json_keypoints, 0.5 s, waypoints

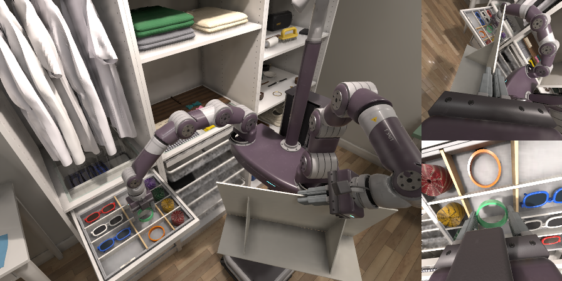R 589 -235 63, 0 2 -100, 100 0 0, 66. L 329 286 461, 23 -72 -65, -70 -59 41, 7. Base. Camera 736 446 959, -47 -62 -63, -78 63 -4
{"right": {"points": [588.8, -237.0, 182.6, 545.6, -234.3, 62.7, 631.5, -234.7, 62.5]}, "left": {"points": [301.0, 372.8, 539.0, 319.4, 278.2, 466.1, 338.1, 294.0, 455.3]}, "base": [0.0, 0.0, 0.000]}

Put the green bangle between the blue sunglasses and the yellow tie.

{"right": {"points": [587.3, -234.7, 137.2, 549.3, -232.2, 17.3, 625.2, -232.2, 17.2]}, "left": {"points": [301.3, 373.0, 539.3, 321.9, 280.3, 465.3, 335.8, 292.0, 457.1]}, "base": [0.0, -0.1, 0.000]}
